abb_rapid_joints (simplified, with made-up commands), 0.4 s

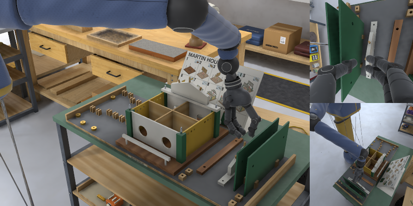R joints 91 52 -120 79 -70 -13 24, 802 -649 171, 3 -36 -93, -8 93 -36, 23, tips 0 -23 176, 15 22 178, -15 22 178. Torso joints 886. Base. Camera -241 -1312 968, 58 65 -49, 73 -68 -3
MoveAbsJ [90.8,51.9,-120.2,78.5,-69.5,-13.5,23.8], v10, fine, tool0;
g_MoveTo 22.9;
Set_thumb [0.0,-23.3,176.2];
Set_index [15.2,22.3,177.8];
Set_middle [-15.2,21.8,178.2];
Set_torso [886.2];
Set_base [0.0,0.0,0.0];

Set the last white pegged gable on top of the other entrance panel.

MoveAbsJ [89.2,51.4,-120.1,77.5,-68.2,-13.8,23.6], v50, fine, tool0;
g_MoveTo 23.0;
Set_thumb [0.0,-23.2,176.3];
Set_index [15.2,22.4,177.8];
Set_middle [-15.2,21.7,178.2];
